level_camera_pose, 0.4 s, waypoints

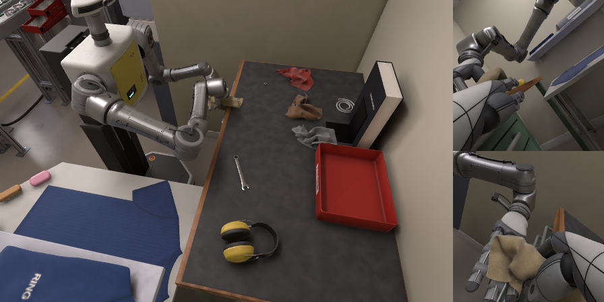R -41 926 1038, -1 100 -1, 21 1 98, 0, tips 18 48 131, 25 62 134, 6 61 134, -11 61 131. L -106 1000 1070, 2 77 -64, -2 64 77, 39, tips 30 -105 101, 29 -155 105, 5 -166 110, -19 -157 105. Base. Camera 1820, -1 78 62, 100 1 0
R490732509499600499521501598000t500500500i500500500m500500500r500500500 L474750518502577436498564577039t500500500i500500500m500500500r500500500 B500500500

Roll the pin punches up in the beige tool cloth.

R490731509t499506498i499494498r500499500 Lt500501500i500499499r500500498
